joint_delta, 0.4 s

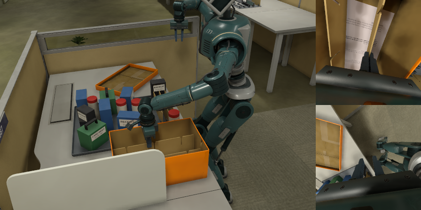R joints 128 76 -105 140 -67 98 -26, 274 -267 319, 1 0 -100, -100 0 -1, 26. L joints 89 77 -110 82 -86 69 20, 420 520 104, 0 -2 -100, 27 -96 2, 2. Torso joints 399. Base. Camera 294 1526 949, 6 -84 -53, -100 -5 -4

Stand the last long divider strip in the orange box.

L494497499496501493499498 B500500500
